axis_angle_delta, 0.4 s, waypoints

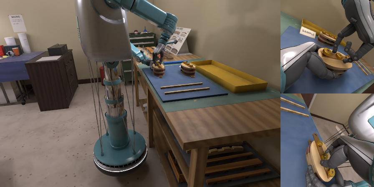R 334 -79 948, 0 1 -100, -94 -34 0, 18, tips 15 24 124, 15 70 125, 6 44 74. L 340 -61 901, -26 -92 -31, -97 25 7, 71, tips 16 -3 124, 22 -90 125, 4 -88 125. Base. Camera -218 -1164 1266, 32 85 -41, 93 -37 -5

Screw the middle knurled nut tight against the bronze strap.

right position: 0.0 0.0 0.0; rotation: -0.89 -0.46 0.05 0.5; gripper: 1.4; thumb: 0.0 0.3 0.0; index: 0.0 -0.3 0.0; middle: 0.0 0.0 0.0
left position: 0.0 -0.1 -0.1; rotation: 0.32 0.65 0.69 0.5; gripper: 5.6; thumb: 0.2 -1.2 0.1; index: 0.0 0.9 0.1; middle: -0.2 0.1 0.0
base: 0.0 0.0 0.0
